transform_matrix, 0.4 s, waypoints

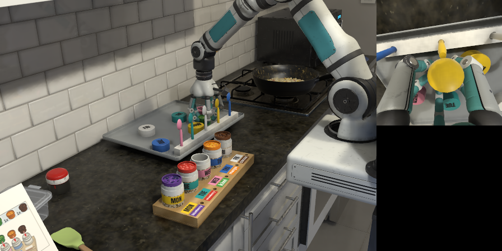R 606 -116 55, 0 0 -100, 89 45 0, 47, tips 0 -30 147, 30 -10 147, 19 26 146, -19 25 147, -29 -10 147. Base. Camera -153 1090 616, 53 -76 -38, -83 -56 -4
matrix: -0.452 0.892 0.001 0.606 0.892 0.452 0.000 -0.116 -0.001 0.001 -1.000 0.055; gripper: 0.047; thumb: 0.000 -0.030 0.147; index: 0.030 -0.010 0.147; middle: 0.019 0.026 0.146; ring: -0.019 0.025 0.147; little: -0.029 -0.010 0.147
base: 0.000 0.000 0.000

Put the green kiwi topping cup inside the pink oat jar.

matrix: -0.460 0.888 0.000 0.606 0.888 0.460 0.000 -0.116 0.000 0.000 -1.000 0.058; gripper: 0.030; thumb: 0.000 -0.018 0.142; index: 0.013 -0.005 0.140; middle: 0.009 0.013 0.140; ring: -0.008 0.012 0.140; little: -0.014 -0.005 0.140
